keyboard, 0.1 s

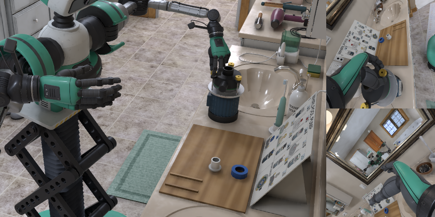R -127 492 964, 74 4 67, 67 -6 -74, 96, tips 15 -12 123, 21 106 124, 4 106 125, -13 107 122, -28 104 102. L 240 847 1736, -2 100 2, -25 -3 97, 29, tips 15 -25 124, 23 -69 125, 6 -69 126, -10 -42 58, -22 -40 52. Base. Camera 1077, 2 51 86, 100 -4 0

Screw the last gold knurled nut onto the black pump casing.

L> q11 ring 0 2 4 little 0 -1 2
